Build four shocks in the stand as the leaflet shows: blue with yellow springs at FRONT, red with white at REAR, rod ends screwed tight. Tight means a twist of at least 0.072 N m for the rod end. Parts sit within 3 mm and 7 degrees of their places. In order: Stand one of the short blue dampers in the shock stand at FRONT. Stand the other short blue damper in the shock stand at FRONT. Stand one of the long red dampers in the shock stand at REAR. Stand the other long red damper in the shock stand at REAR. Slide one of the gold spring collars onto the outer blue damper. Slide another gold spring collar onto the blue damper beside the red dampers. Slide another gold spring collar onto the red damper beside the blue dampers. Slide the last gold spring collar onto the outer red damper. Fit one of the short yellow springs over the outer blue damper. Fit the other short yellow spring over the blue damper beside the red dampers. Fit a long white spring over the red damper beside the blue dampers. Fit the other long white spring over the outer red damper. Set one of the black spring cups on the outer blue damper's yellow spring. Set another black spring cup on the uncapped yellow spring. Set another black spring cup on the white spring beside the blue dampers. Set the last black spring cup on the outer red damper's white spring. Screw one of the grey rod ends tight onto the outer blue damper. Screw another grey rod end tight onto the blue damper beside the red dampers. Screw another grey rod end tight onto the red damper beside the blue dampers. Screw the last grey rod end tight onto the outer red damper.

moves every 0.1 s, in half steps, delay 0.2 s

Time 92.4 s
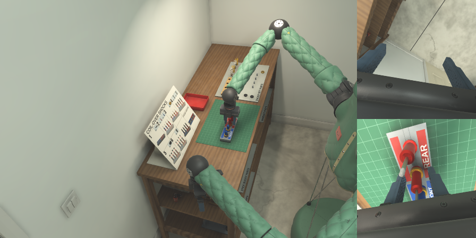C542 R538841601500600500594500465044e624733679 L488796443500600500497500400110e573769353

hold
R503478500
R503456500
R503434497
R504418501
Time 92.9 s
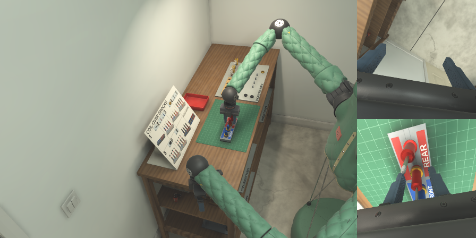C542 R538839601500600500594500465044e625732679 L488796443500600500497500400110e573769353

R511416515
R521422534
R534446555e555526528
R542472570e564546536
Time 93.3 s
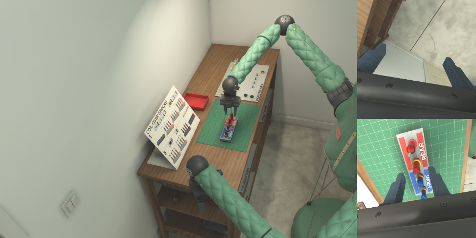C542 R540822604500600500594500465044e632729681 L488796443500600500497500400110e573769353

R546488579e572556538
R547498580e569564533
R549506581e572580533
R551512585e575596530
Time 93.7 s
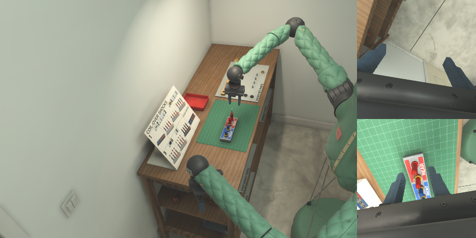C542 R549817619500600499594500465044e650739690 L489796443500600500497500400110e573769353

R554514588
R555514592
R557512593
R555512592
